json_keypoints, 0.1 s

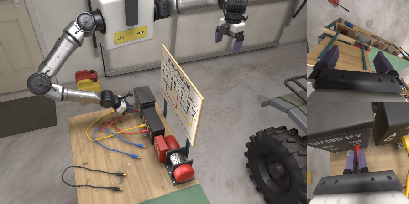R 321 -131 66, 15 73 -66, 98 -20 0, 8. L 578 223 507, 3 -3 -100, 100 5 3, 94. Base. Camera 1232 -547 1026, -63 39 -67, 51 86 1
{"right": {"points": [302.3, -219.5, 145.7, 306.8, -128.5, 66.3, 334.4, -134.2, 66.2]}, "left": {"points": [574.7, 226.5, 627.1, 634.9, 226.0, 508.6, 521.0, 220.7, 505.7]}, "base": [0.0, 0.0, 0.000]}

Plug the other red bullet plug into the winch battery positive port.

{"right": {"points": [304.5, -207.6, 146.2, 313.3, -115.5, 69.1, 332.9, -119.6, 69.0]}, "left": {"points": [574.9, 227.7, 627.3, 635.1, 227.3, 508.8, 521.3, 222.1, 505.9]}, "base": [0.0, -0.1, 0.000]}
